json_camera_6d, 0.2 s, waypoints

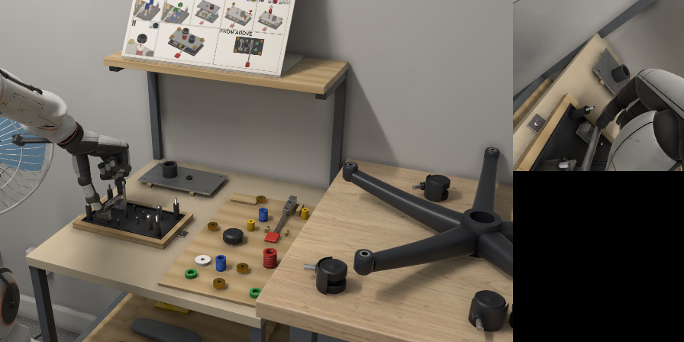R -357 61 1517, 25 91 33, 37 -40 84, 48, tips 23 19 176, 21 111 178, 9 64 89, -14 61 80, -31 59 72. Base. Camera 785, 1 -90 -44
{"arm": {"position": [-0.357, 0.061, 1.517], "rotation": [-0.895, 0.087, 0.438, 0.370, -0.402, 0.838], "gripper": 0.048, "thumb": [0.023, 0.019, 0.176], "index": [0.021, 0.111, 0.178], "middle": [0.009, 0.064, 0.089], "ring": [-0.014, 0.061, 0.080], "little": [-0.031, 0.059, 0.072]}, "base": [0.000, 0.000, 0.000]}

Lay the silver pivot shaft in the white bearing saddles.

{"arm": {"position": [-0.358, 0.064, 1.521], "rotation": [-0.887, 0.080, 0.454, 0.394, -0.379, 0.837], "gripper": 0.032, "thumb": [0.022, 0.030, 0.175], "index": [0.022, 0.101, 0.177], "middle": [0.009, 0.064, 0.089], "ring": [-0.015, 0.061, 0.080], "little": [-0.030, 0.059, 0.073]}, "base": [0.000, 0.000, -0.001]}
